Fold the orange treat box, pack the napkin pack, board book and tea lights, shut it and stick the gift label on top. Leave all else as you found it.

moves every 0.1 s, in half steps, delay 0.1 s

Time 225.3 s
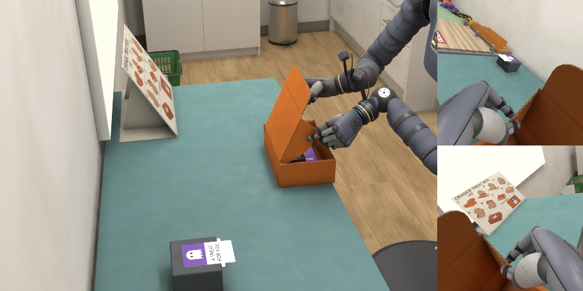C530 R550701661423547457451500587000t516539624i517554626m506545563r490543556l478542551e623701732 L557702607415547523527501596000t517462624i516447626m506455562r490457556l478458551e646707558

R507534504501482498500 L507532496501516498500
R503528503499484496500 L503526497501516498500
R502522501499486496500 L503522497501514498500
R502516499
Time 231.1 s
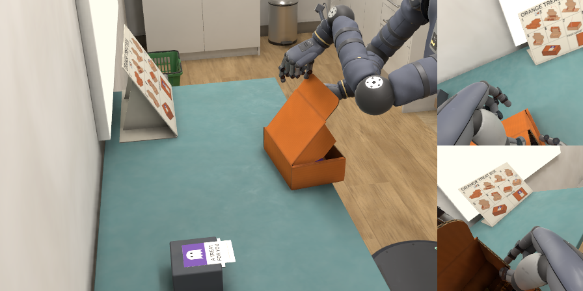C530 R555707664429547447440500580005t516532625i516559626m506544564r490542557l478542551e628697744 L549677656493597525597500526037t515489624i515417626m507457574r490460566l478461559e588655574

R527478534498496501500m500500504r500499503l501498505
R503480524491476505500i500506499m500501506r500499505l500500503
R481482512482454510500
R473482508478444511500m500500504r500501503l500500502e523414583 Lt500502500
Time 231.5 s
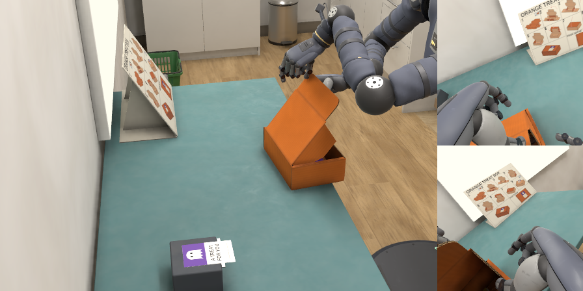C530 R559702670435542436431502572028t515517625i515577625m506543572r490540563l478540557e632690754 L549677656493597525597500526037t515489624i515417626m507457574r490460566l478461559e588655574

R474480504478442511500r500500502e535438560
R475480501478442511500r500500501e536464535
R475480499478444509500e522484516
R473486494480450498500l501500501e486480508 L500502500
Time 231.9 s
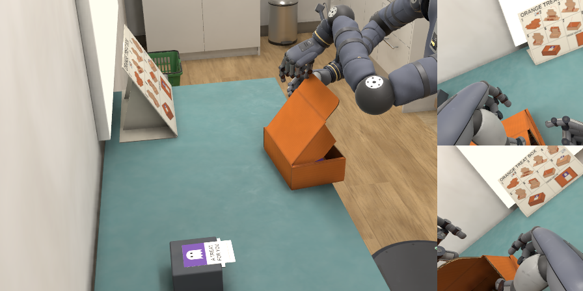C530 R554698669466525409407504536029t515516625i515577625m506543574r490540566l478540559e638677768 L549677656493597525597500526037t515489624i515417626m507457574r490460566l478461559e588655574

R469490488484458488500
R467490487487462485500l501499501
R467494489487464483500
R470494490488466483500
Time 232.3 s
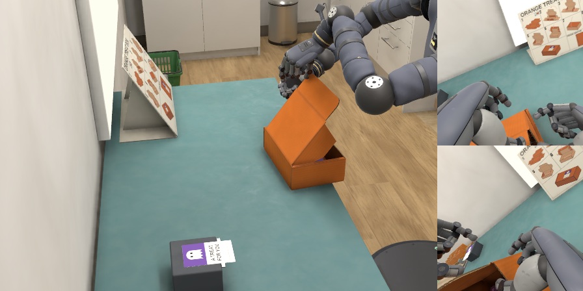C530 R549695666499515401401515504029t515516625i515577625m506543574r490540566l479539560e629670769 L549677656493597525597500526037t515489624i515417626m507457574r490460566l478461559e588655574

R477496492492474488500
R486496494496482493500e457470490
R494498495498490494500e475480495
hold
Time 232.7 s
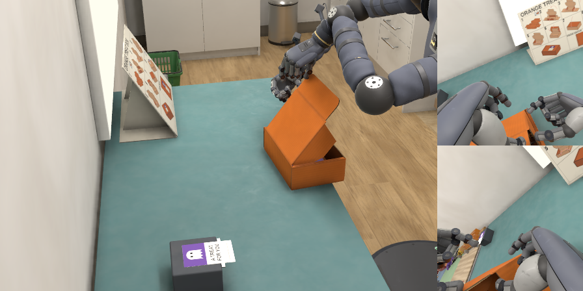C530 R545694665517508402404523485029t515516625i515577625m506543574r490540566l479539560e616661767 L549677656493597525597500526037t515489624i515417626m507457574r490460566l478461559e588655574

hold
hold
R506502486502500493500
R510502472504500484500e473474494
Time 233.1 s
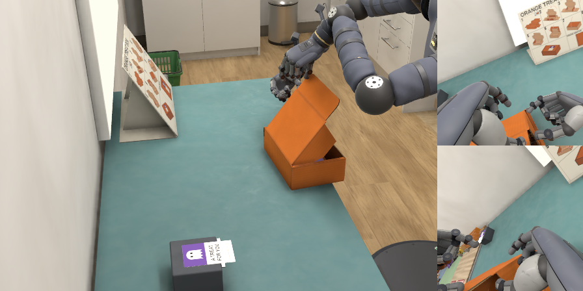C530 R545694664518508402404525485029t515516625i515577625m506543574r490540566l479539560e615660767 L549677656493597525597500526037t515489624i515417626m507457574r490460566l478461559e588655574

R509502468504500480500e466464492
R506502473504500478500e465460490
R503502482504498472500e461444489 L502500501
R500504492505498463500e451418482 L504500501e497488497
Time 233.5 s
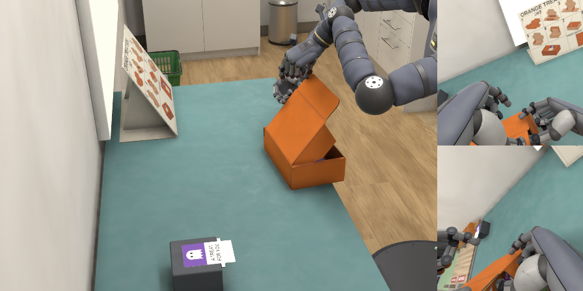C530 R547695658520507402410540485029t515516625i515577625m506543574r490540566l479539560e609654765 L549677656493597525597500526037t515489624i515417626m507457574r490460566l478461559e588655574

R498504499508500464500e451414477 L506502500e496484495
R496502501506500479500 L506502500e497486497
R501502502503500491500 L509506501e499492496
R502502501501500496500 L514512504t499503500
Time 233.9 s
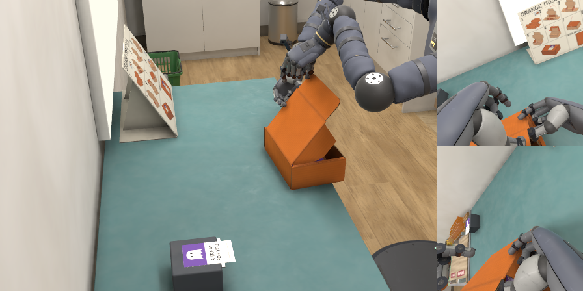C530 R547695657521507403420559487030t514515625i515577625m506543574r490540566l479539560e600639761 L550677656493597525597500526036t516488624i515417626m507457574r490460566l478461559e587653573

Rt501502499 L519518507500498500500
R500500500501500502500 L521524506
R501498502500500506500t504502500e502506501 L519528507499500504500t499505500
R501498502498500513500t506502500e508512506 L518532505496500514500
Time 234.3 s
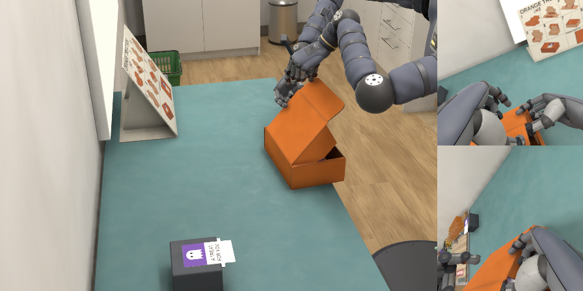C530 R548696658521507403420558487030t510516624i515577625m506543574r490540566l479539560e600638761 L553681657492597525596501527035t515486624i515417626m507457574r490460566l478461559e588654573

R500496500496500516500t509501501 L516530505492500523500t498507500
R502496499495500518500t511500501 L514530504491502526500
R502498499496500522500t512498501e520534511 L509532501493502525500t497507500
R502502499496500522500t512496501 L502534499494500523500
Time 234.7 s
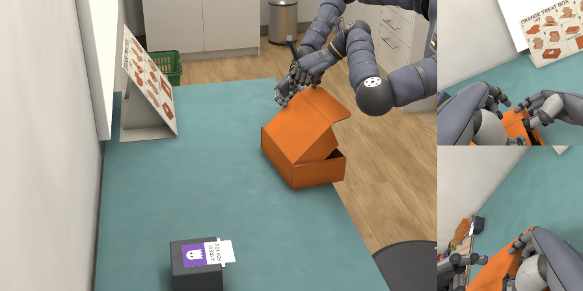C530 R548696658520507402413547485024t510521624i515577625m506543574r490540566l479539560e603644763 L555685658477595521595517526037t516489624i515417626m507457574r490460566l478461559e588656574

R500504500496500520500t512495501 L497536497495498516500t497505500
R498506501498500513500t512494501 L493534496e502508501
R498504499500500506500t511493500 L491528497497500505500t497502500
Rt509493500 L493518496t497500500
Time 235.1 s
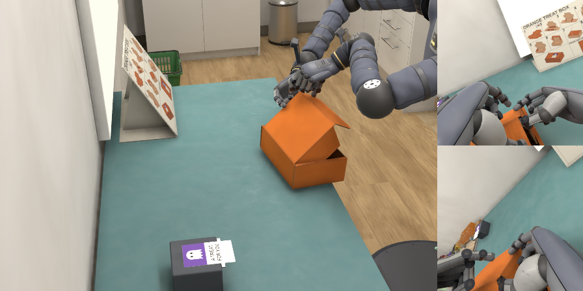C530 R548698658519508402407534485025t516520624i515577625m506543574r490540566l479539560e607652764 L554691658469593519593526526042t515494624i515417626m507457574r490460566l478461559e589658574

Rt508493500 Lt497498500
Rt507492500 Lt497496500
Lt498495500
Rt507491501 L497508497t498494500
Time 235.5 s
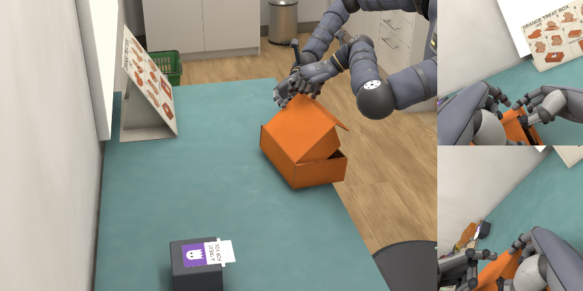C530 R547698658519508402407533484026t516519624i515577625m506543574r490540566l479539560e607653764 L554692657469593519593526525043t515495624i515417626m507457574r490460566l478461559e589659574

R502500499502500493500i499501501 L495512497t498493500
R504502499503500489500t506490501 L493516496t498492500
R504500499502500487500 L493516496t498491500
R506500498501500489500t506489500 L492514494t498490500
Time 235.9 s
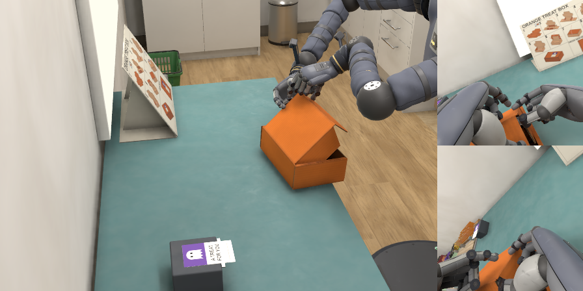C530 R547699658519508402408537485026t515519624i515577626m506543574r490540566l479539560e606652763 L554693657469593519593526525043t514494624i515417626m507457574r490460566l478461559e589659574

Lt499489500
R506498498501500496500t508488500 L494510495t499488500
Rt509487500i499500499 Lt499487500
Rt509486500 Lt500486500
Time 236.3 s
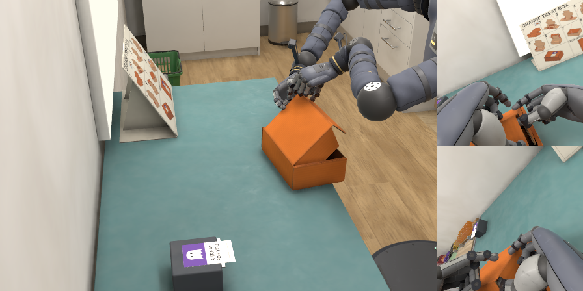C530 R547699658519508402409540485026t513520624i515578626m506543574r490540566l479539560e605650763 L554694657469593519593526525042t514494624i515417626m507457574r490460566l478461559e589660574

Rt510485500 Lt500486500
Rt511485500 Lt500485500
Rt511484500 Lt500484500
R505492494501498502500 L496502495497496505500
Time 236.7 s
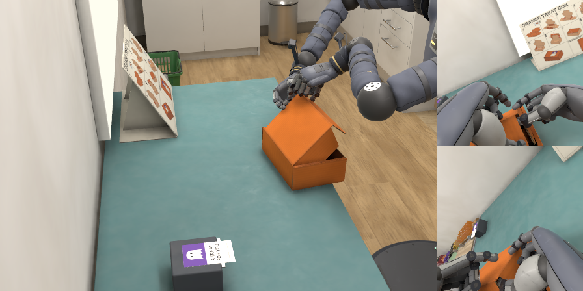C530 R547699658519507402409540485026t513519624i515578625m506543574r490540566l479539560e605650763 L554694657469593519593525525041t514493624i515417626m507457574r490460566l478461559e589660574

R501486491499494511500t512483500i499499500 L505484496497494511500t500484499
R499484490499494511500 L508470498497492509500t501484499
R502486493502496493500t510484499 L501468498502494493500
R503490495503498482500t506487499 L493472496508498477500t502488499e496484493
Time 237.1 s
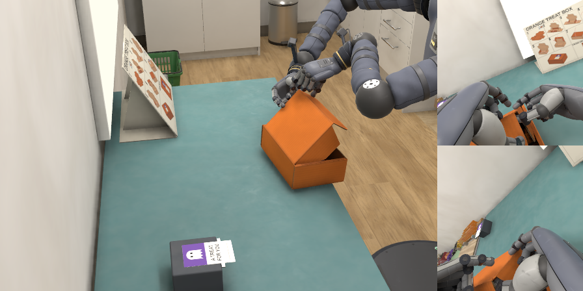C530 R546697657522508403408534482031t520514625i515576625m506543574r490540566l479539560e604651763 L556689657467593517592527528035t514486624i515417626m507457574r490460566l478461559e589659575

R501494496501500491500t502489499 L485476492510498465500
R498498499500500508500t496504500i501495500m500500499l500500499 L485476484510498465500t502493499
R495500512497500524500t495513500i502490499m500500497r500500497l500500498 L491470465508500479500t501497500
R494502527496502528500i501492499r500500498 L501470448503500491500t500501500
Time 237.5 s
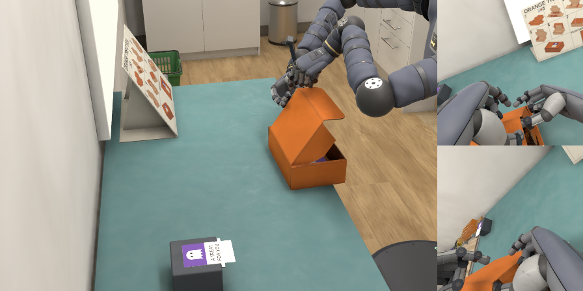C530 R546695657523508403408534481032t519511624i515574625m506543573r490540566l479539559e603648762 L554683655490597524595503530026t517478624i515417626m507457574r490460566l478461559e588656573

R490504536496502520500t497498501i500508502m500500499 L513482433t499507501
R481502539508500519500t496477501i499528502m500500502r500500501l500500501 L521494425t499509501e524498428
R464494540535500531500t497472499i499533499r500500502 L522500422t499508501e529498424
R452484535553494543500t498477496i500523496m500500502 L520500435t499505500
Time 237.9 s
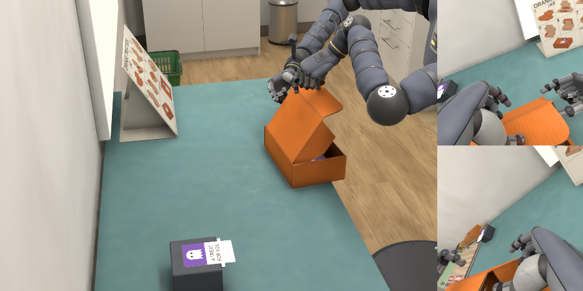C530 R542695664521516403403517482049t516503626i515590628m506543573r490540565l479539558e607652764 L557680640492597525595501530034t516486625i515417626m507457574r490460566l478461559e592656560

R453482525553482544500t500490497l500500501 L513500467
R455482511550468539500t500497499 L503500491
R459488496546452534500 Lt499502500
R462488484542442529500
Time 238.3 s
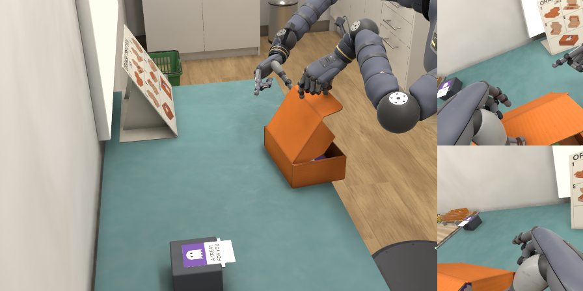C530 R533693669525557422406495466071t515488623i515604624m506543574r490540566l478539560e600635762 L560680633492597525595501530037t515489625i515417626m507457574r490460566l478461559e596656551

R466488477542438527500
R469490474540438528500 Lt501501500
R474494468540438528500
R480502456537438531500e453490406 Lt500500499
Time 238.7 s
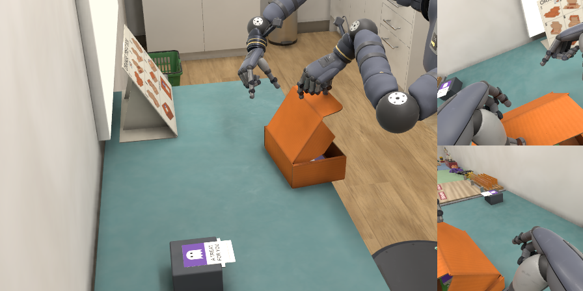C530 R526692666538583460433495426071t515488623i515604624m506543574r490540566l478539560e586623744 L560680633492597525595500530038t515490625i515417626m507457574r490460566l478461559e595656551

R488514441523436535500 Lt500499500
R497526428509432537500
R502532418503432539500
R507536412503432537500
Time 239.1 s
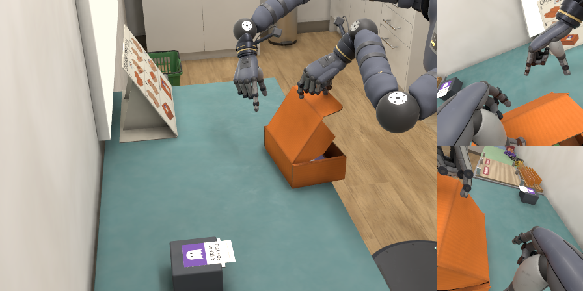C530 R523696653525596490479496402071t515488623i515604624m506543574r490540566l478539560e576625724 L560680633492597525595500530038t515490624i515417626m507457574r490460566l478461559e595656552

R507538412505432536500
R507542420504440532500
R509552439502462520500
R509552460501484510500 L501500502
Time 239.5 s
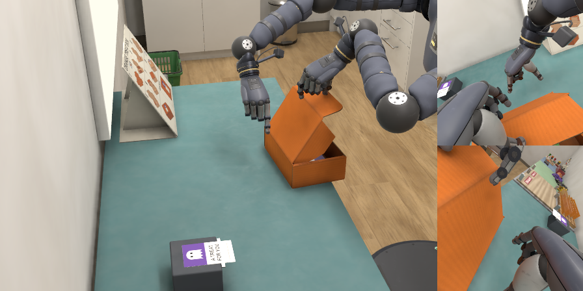C530 R523706635503600500526499404071t515488623i515604624m506543574r490540566l478539560e573633704 L560680633492597525595500530037t515489625i515417626m507457574r490460566l478461559e595656552

R506540479
R501524491
hold
hold
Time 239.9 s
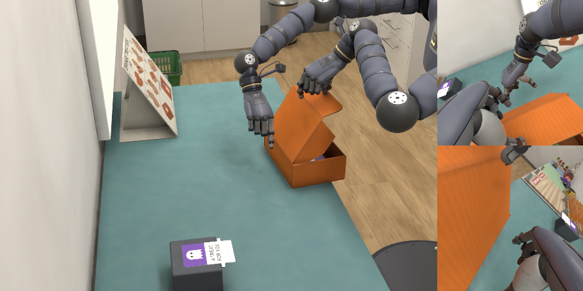C530 R524713631500600501530500405071t515488623i515604624m506543574r490540566l478539560e573639697 L559680634492597525595500530037t515489625i515417626m507457574r490460566l478461559e595656552

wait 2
Lt500501500
hold
R502500499
hold
Lt500501499
hold
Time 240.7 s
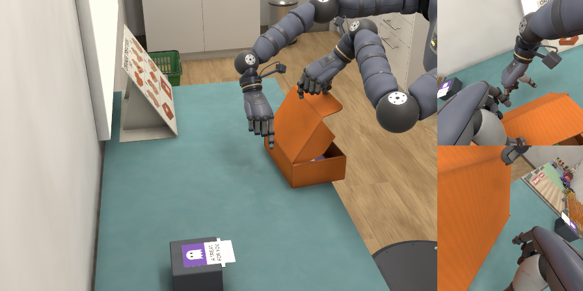C530 R525713631500600500530500405071t515488623i515604624m506543574r490540566l478539560e573639697 L560680634492597525595500530037t515489624i515417626m507457574r490460566l478461559e595656552

hold
hold
Lt500500501
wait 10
Lt500499500
hold
Lt500499499
Lt500500499
hold
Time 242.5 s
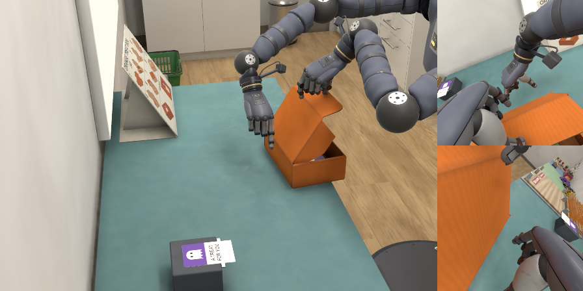C530 R525713631500600500530500405071t515488623i515604624m506543574r490540566l478539560e573639697 L560680634492597525595500530037t515489624i515417626m507457574r490460566l478461559e595656552

hold
Lt500501501
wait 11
Lt500501499
hold
hold
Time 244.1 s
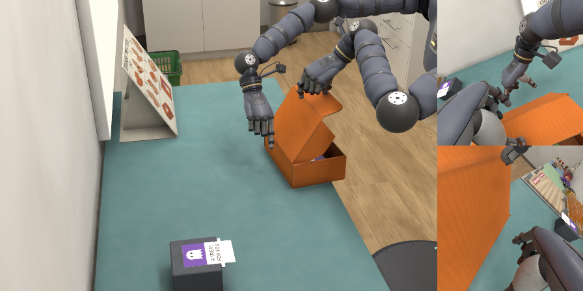C530 R524713631500600500530500405071t515488623i515604624m506543574r490540566l478539560e573639697 L560680634492597525595500530037t515489624i515417626m507457574r490460566l478461559e595656552

hold
Lt500500501
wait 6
R512518513500504500500 L501502502500504500500
R525538522500508500500 L501504504500508500500
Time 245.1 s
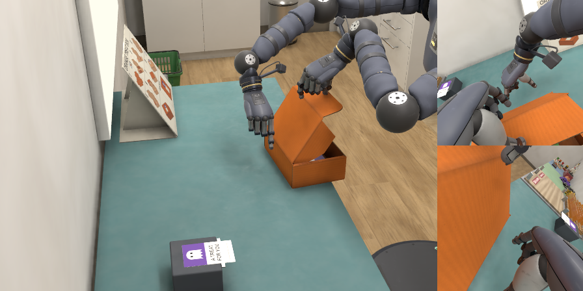C530 R525714631500600500529500404071t515488623i515604624m506543574r490540566l478539560e573639697 L560680634492597525595500530038t515489625i515417626m507457574r490460566l478461559e595656552

R525540522 L501504504
R519530515 Lt500500499
R513518509
R509508501 L502502499501500502500
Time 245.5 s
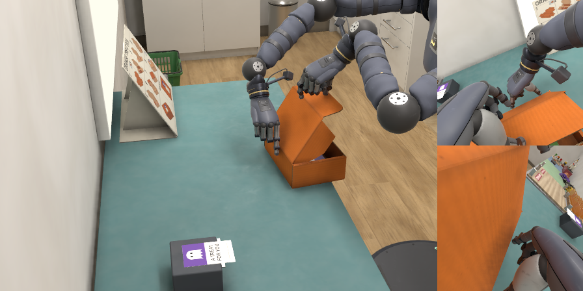C530 R530721636500600500526500404071t515488623i515604624m506543574r490540566l478539560e573640704 L560681634493597525596500527037t515489624i515417626m507457574r490460566l478461559e596656551

L509510503497500511500
L517522507492500521500
R501498502 L519530509490500530500t500500501
L517532509492500534500t500500501
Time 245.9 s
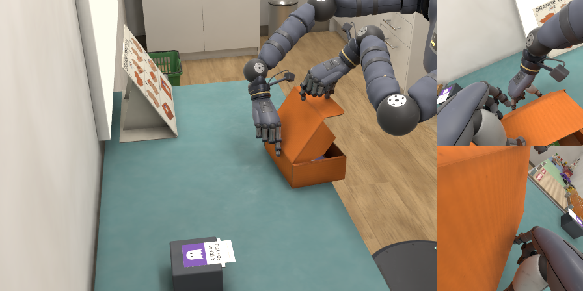C530 R530722636500600501526500404071t515488623i515604624m506543574r490540566l478539560e573640705 L562684635482596521596512526038t515489624i515417626m507457574r490460566l478461559e596657552

L514534506493500531500
L510538505493500525500e503518510
L501538504495500518500e502514508
L496536501495500516500t501498500e504516505
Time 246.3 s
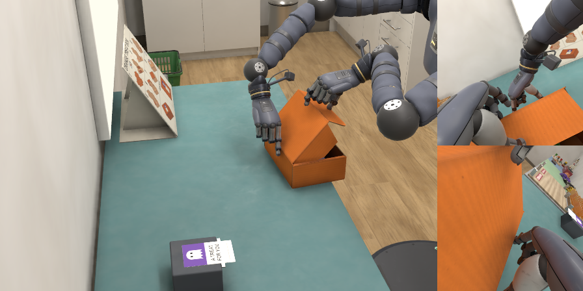C530 R530722636500600501526500404071t515488623i515604624m506543574r490540566l478539560e573640705 L564691636462591516591533525039t514491625i515417626m507457574r490460566l478461559e597662554

L501540502491500532500e504524513
Ri500503499 L506540505489498545500t501497500e502528527
Ri501503499 L505526503492498534500t501497500
Ri501503499 Lt501497500
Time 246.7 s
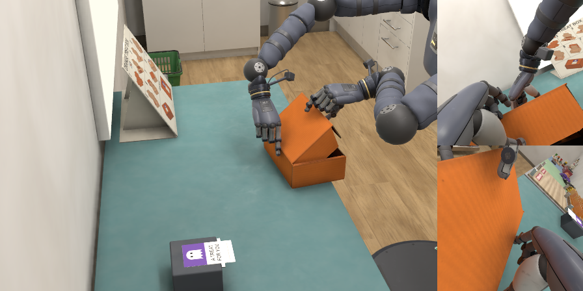C530 R530722636500600501526500404071t515488623i515605624m506543574r490540566l478539560e573640705 L564698636442581511580555522038t515490624i515417626m507457574r490460566l478461559e597666557

L498504499499500502500
Lt501498500
L496502499
R494500500500502500500t501500500 L491502497500502500500
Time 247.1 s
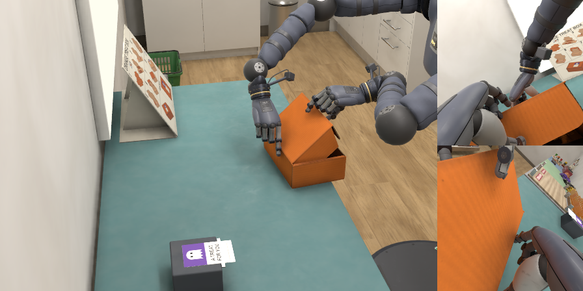C530 R530722636500600500526500404072t515488623i515606623m506543574r490540566l478539560e573640705 L564698636440579511579557522037t515489624i515417626m507457574r490460566l478461559e597667558

R488500502500506500500 L484500495500506500500
R484502501500508500500 L480500489500508500500t500499500
R482502501500510500500t501499500i500499501 L478502488498508501500
R482500501498510501500 L478502488498508501500
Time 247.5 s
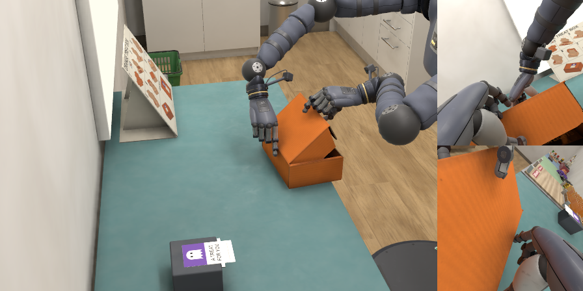C530 R528722636501600500522500402072t515488623i516607623m506543574r490540566l478539560e573641705 L562698635441579514580557518037t517489624i515417626m507457574r490460566l478461559e598666555

R484500503498508501500 L478502490501508502500t498499500
R488500502500506500500 L483502493501506502500
R492500500 L488502493t497499500
hold
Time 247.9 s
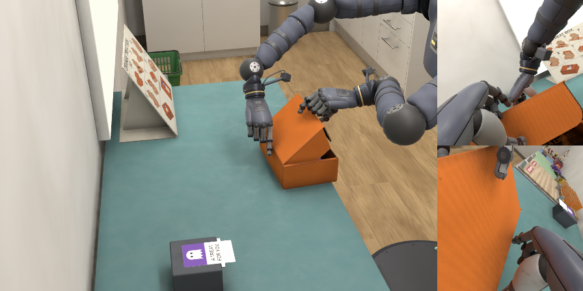C530 R525722636500600500517500401071t515488623i516604624m506543574r490540566l478539560e573641704 L559698634441579517581558514038t517489624i515417626m507457574r490460566l478461559e599663550

hold
hold
R500500500 Lt497499500
R500500500500498500500 L499504498498498507500
R502500499500492500500 L504510501495492516500e492516523
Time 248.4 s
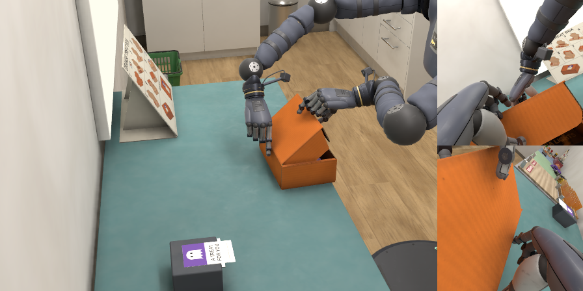C530 R525722636500600500517500401071t515488623i516604624m506543574r490540566l478539560e573641704 L558698634441579516581558514037t516489624i515417626m507457574r490460566l478461559e600663549

R502500501500492500500 L511520503495490525500e494528535
R502500501500496500500t501500500i500502499 L514528506495496531500e505540530
L512532505496500526500e516544518
Ri501503499 L509532501498500513500e519538507
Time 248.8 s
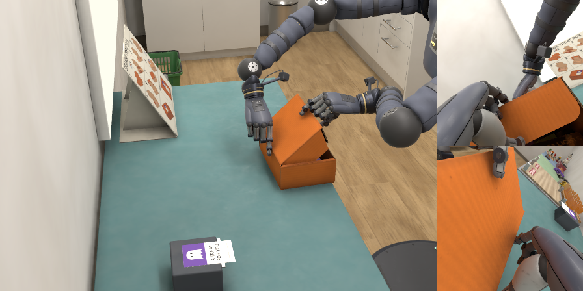C530 R525722636500600500521500402071t515488623i514604624m506543574r490540566l478539560e573642703 L560701634428569511569570515036t514488624i515417626m507457574r490460566l478461559e599668555

Rt499500500 L504528501e516526504
R500502500 L502524501t500501500
Ri502504499 L501522502500500492500t500502500
Rt501500500i503504499 L496522501504500480500
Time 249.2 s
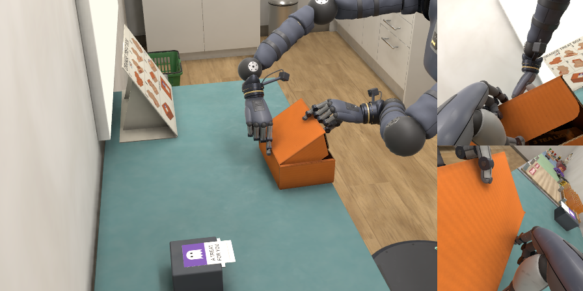C530 R525722637500600500520500402071t514488623i513604624m506543574r490540566l478539560e573642703 L562706634424564510565575515036t514488624i515416626m507457574r490460566l478461559e602674556

L491520499506500473500t500502500m499499501r500499500
Rt502499500i504504499 L489518499506500473500t501499500i500501500
Ri505504499 L489514497504500480500t502491500i501506500m500499501r500500499l501500499
Rt503498500 Lt502489500i501507500m500499499r500500498l501500498
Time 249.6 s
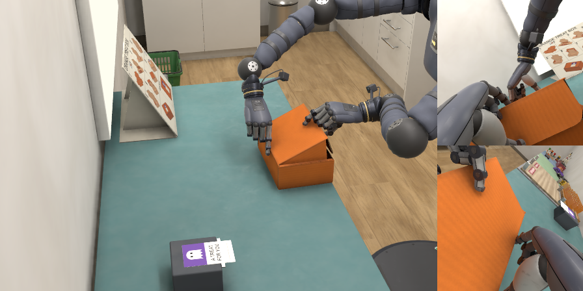C530 R524721637500600500520500402071t513489623i513605624m506543574r490540566l478539560e573642703 L562710635435575512576563517041t514492624i515416626m506457572r490460566l478461559e603674554

Ri506503500 Lm500499498r500500497l501500497
Rt504499500 Lt500491499i500505499m500499498r500500497
L496504499t500491499i500505499m500500498r500500497l500500498
Ri505504499 L496498499499502504500t500493500i500503500m500500498l500499498
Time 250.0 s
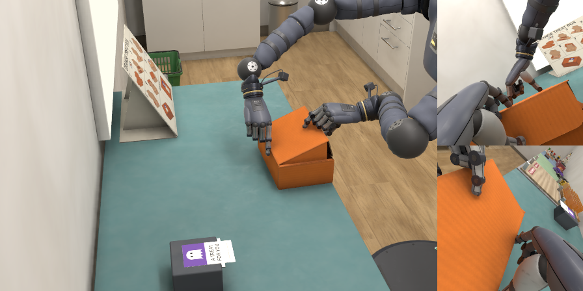C530 R524721637500600500520500402071t514488623i514605624m506543574r490540566l478539560e573642703 L562710634438577513578560517035t515488624i515420625m506456569r490460563l479461557e604674553

L493488498498506515500t500494500i500501500r500499498e495490497
L493480498497506524500t499495500i500499501m501500500e492488500
Rt503498499 L493476498494502529500t500494500i500498500m500500502r500499501l500500501
L491480499494500523500t500498500i500496500m500500506r500500504l500500503
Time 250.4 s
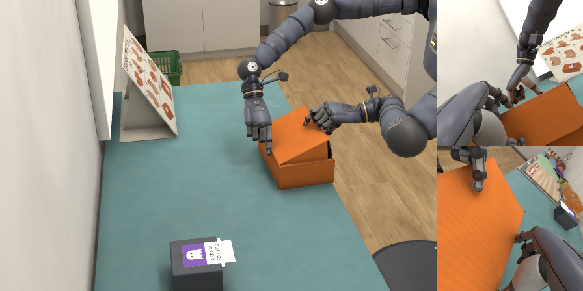C530 R524722637500600500520500402071t515489623i516606623m506543574r490540566l478539560e573642703 L561708634432572513573567514038t515491625i515421625m506456567r490459560l479460555e603673553

L487486498t500495500m500500506
L487492500499500504500
Rt502498500i502501500 L489498499t500496500m500500502r500500502l500500502
hold
